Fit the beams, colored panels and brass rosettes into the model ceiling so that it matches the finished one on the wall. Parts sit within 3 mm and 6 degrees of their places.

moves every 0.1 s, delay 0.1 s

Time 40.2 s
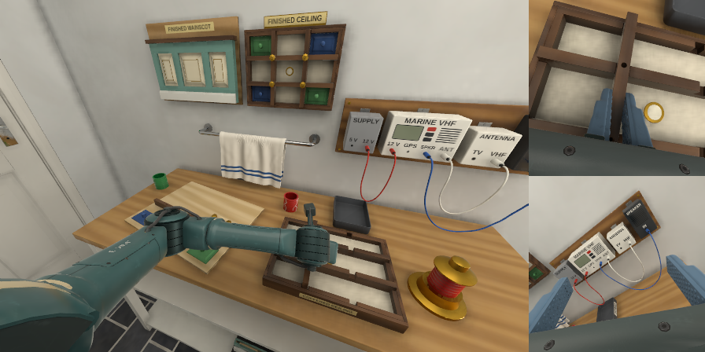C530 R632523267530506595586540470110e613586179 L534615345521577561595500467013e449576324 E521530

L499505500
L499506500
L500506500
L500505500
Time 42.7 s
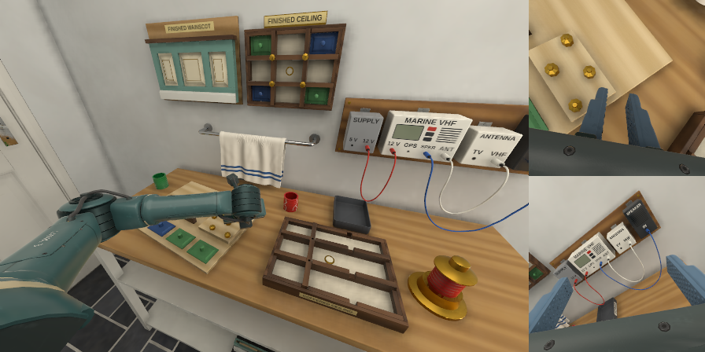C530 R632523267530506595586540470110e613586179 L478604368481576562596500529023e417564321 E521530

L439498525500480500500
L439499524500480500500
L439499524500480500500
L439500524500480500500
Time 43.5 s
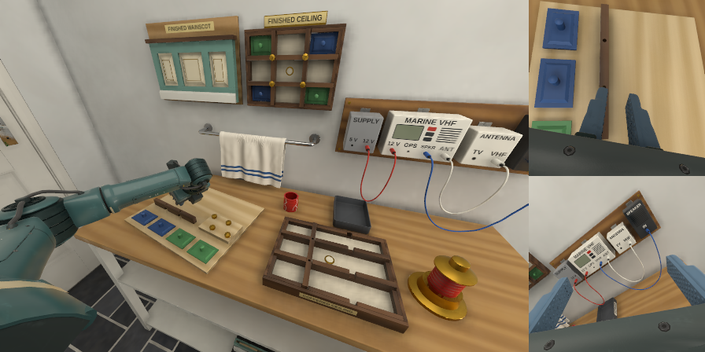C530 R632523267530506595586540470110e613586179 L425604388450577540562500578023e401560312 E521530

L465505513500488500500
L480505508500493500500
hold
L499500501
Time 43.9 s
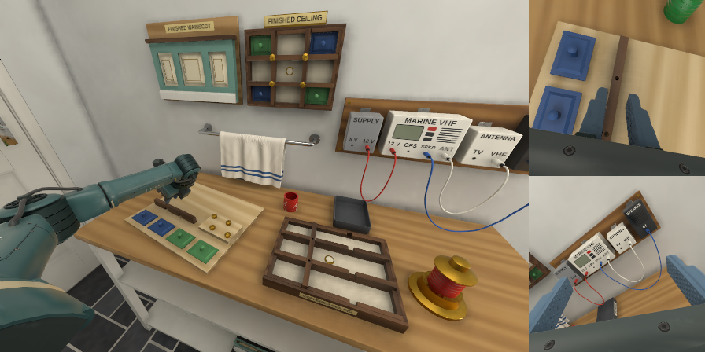C530 R632523267530506595586540470110e613586179 L412606393444577531549500587023e402559313 E521530

hold
L500500500
L500505500
L500515500
L500521500500500501500
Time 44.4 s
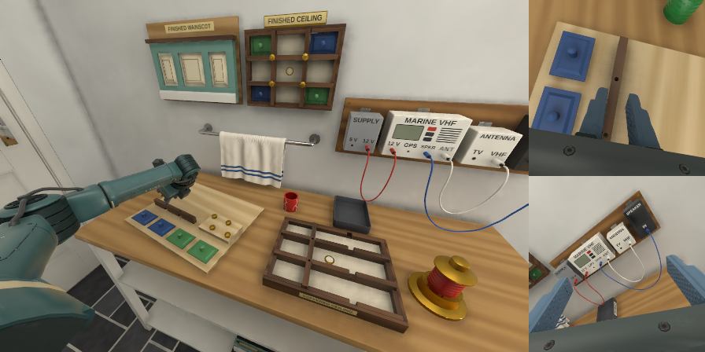C530 R632523267530506595586540470110e613586179 L412606393444577532549500587023e402559313 E521530

L500521499
L500519499
L500518500
L500513500
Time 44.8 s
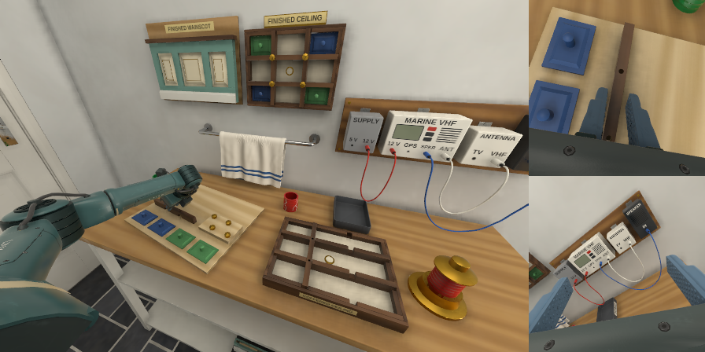C530 R632523267530506595586540470110e613586179 L412615393443576532549501587023e403562313 E521530

L500506500
L500501500
hold
L500500500500500500477
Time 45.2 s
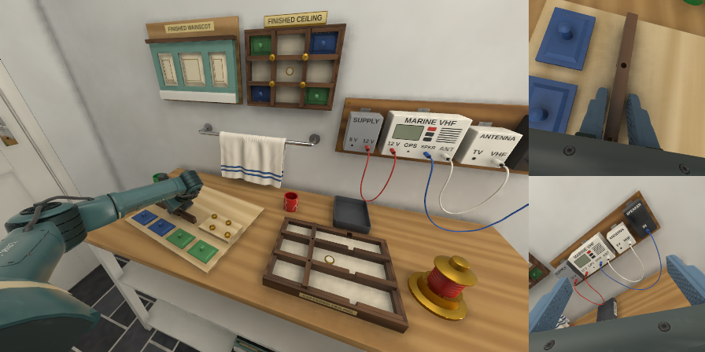C530 R632523267530506595586540470110e613586179 L412619393443576532550501587023e404563313 E521530

hold
hold
hold
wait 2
L500488500
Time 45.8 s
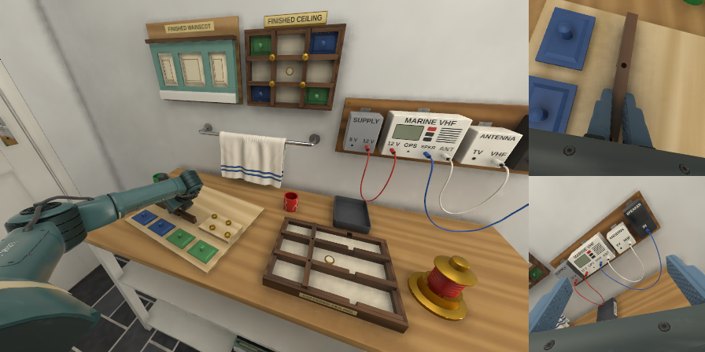C530 R632523267530506595586540470110e613586179 L412619393443576532550501587013e404563313 E521530

L502475499
L514469495500504500500
L528470490500508500500
L543476485500511500500
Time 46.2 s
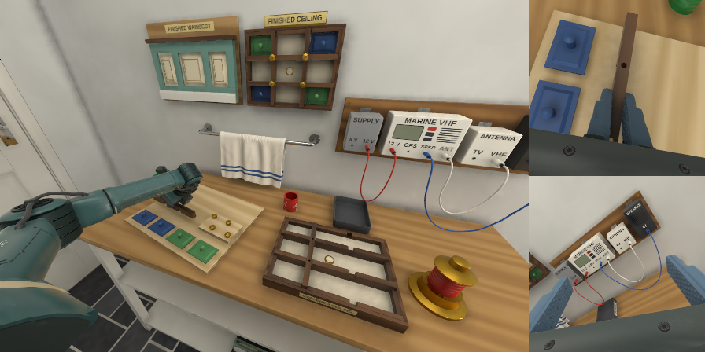C530 R632523267530506595586540470110e613586179 L414610392444576533552501586013e402561313 E521530

L553483481500514500500
L558489478500516500500
L559491478500516499500
L560494478499516499500e516501511
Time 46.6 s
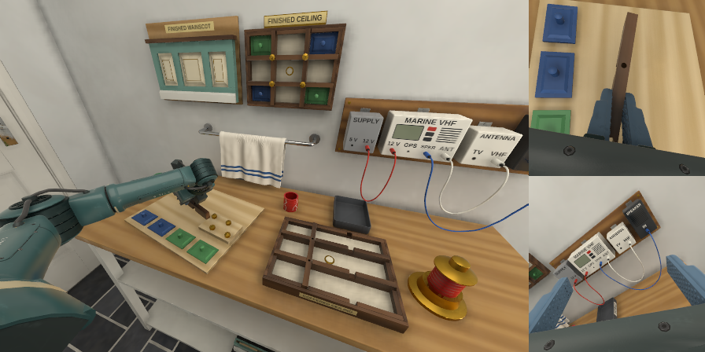C530 R632523267530506595586540470110e613586179 L435602384452576544568500574013e403560314 E521530

L560495478499516500500e520501513
L560496477500516500500
L561498477500516500500e527500515
L561498477500516500500e529495516
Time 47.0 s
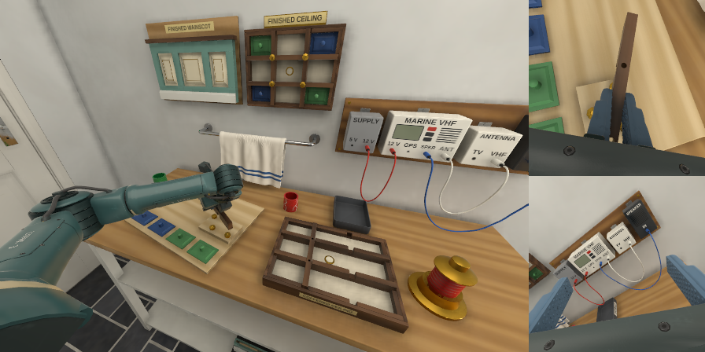C530 R632523267530506595586540470110e613586179 L462600374464577553583500555013e411561319 E521530

L561498477500516499500e532491516
L560500477499516499500e535491515
L560500477499517500500e538488514
L561500477499517500500e540493511
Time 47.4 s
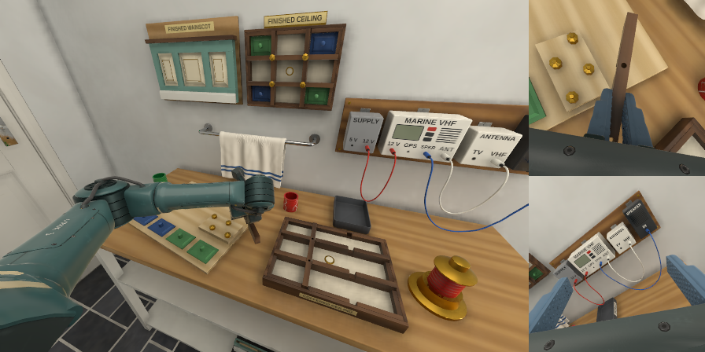C530 R632523267530506595586540470110e613586179 L488599365478577560594500534013e426558326 E521530

L560500476500516500500e542499508
L560502476500516499500e543501505
L561502476500516499500
L561503476499516500500
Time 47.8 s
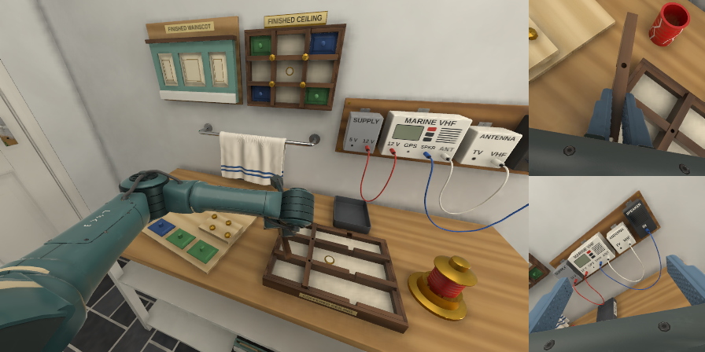C530 R632523267530506595586540470110e613586179 L514600354494577563600500510013e444556329 E521530

L560504475499517500500
L560505475500517499500
L559506476500516499500
L553508478500514500500
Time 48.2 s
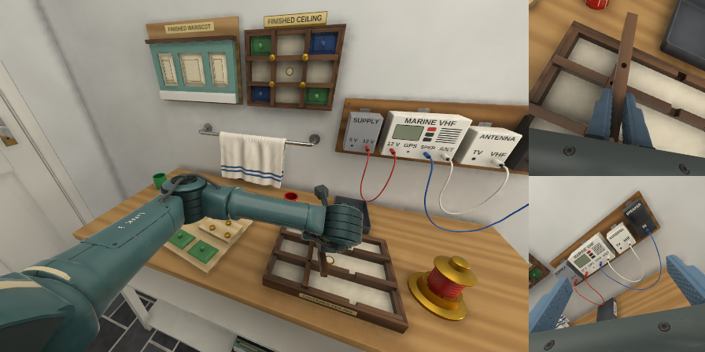C530 R632523267530506595586540470110e613586179 L541602344509578563599500485013e463558328 E521530

L544510481500512500500
L528514488500508499500
L512515496500504499500
L502510500
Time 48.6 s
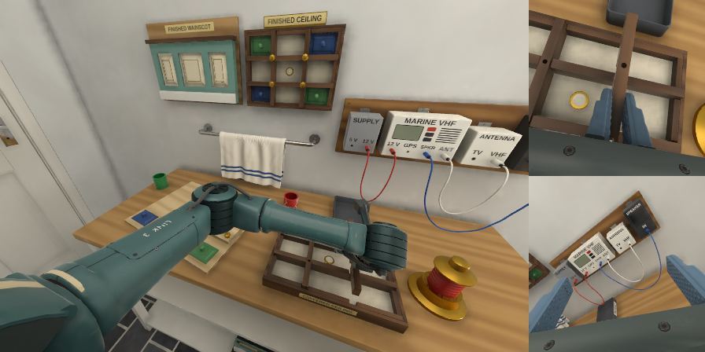C530 R632523267530506595586540470110e613586179 L560606336520578560595500468013e477560324 E521530

L500504500
hold
hold
L499503501
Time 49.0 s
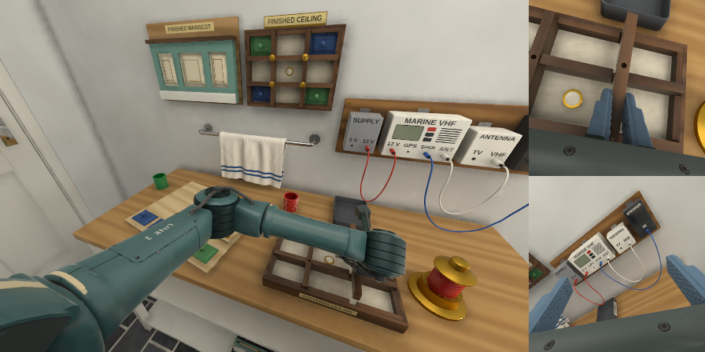C530 R632523267530506595586540470110e613586179 L560609336521577560594500467013e477562323 E521530

L499506501500499501500
L499507500499499501500
L500505499498500501500
L500505499
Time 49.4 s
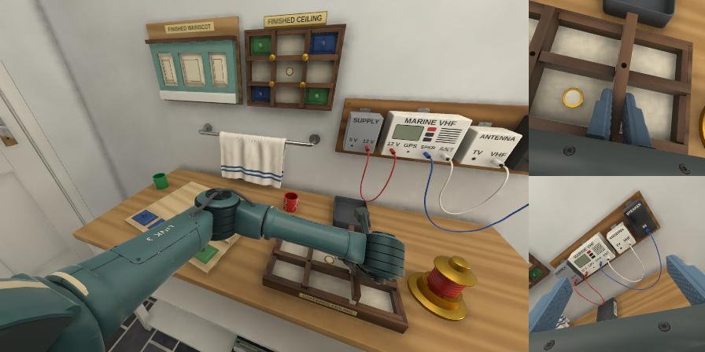C530 R632523267530506595586540470110e613586179 L560611336519578559595501468013e478562323 E521530

L499505499
L500504500
L500503500
L500503501
